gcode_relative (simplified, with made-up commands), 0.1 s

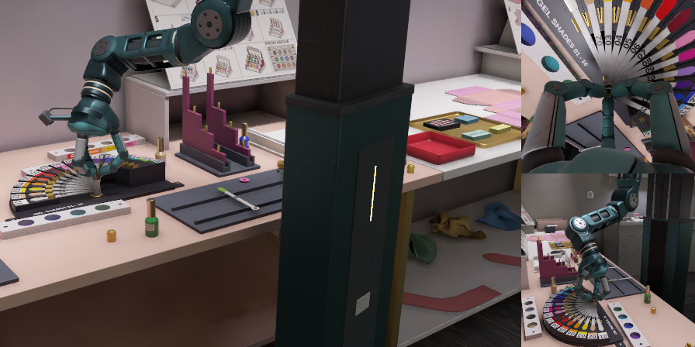R 379 146 55, 0 1 -100, 29 -96 -1, 10, tips 0 -13 136, 12 7 136, -12 7 137. Base. Camera -746 1039 564, 58 -74 -33, -78 -63 4

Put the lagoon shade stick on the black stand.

G91 G1 X0.3 Y-0.6 Z-2.3 A0.0 B0.0 C0.0 S0.0
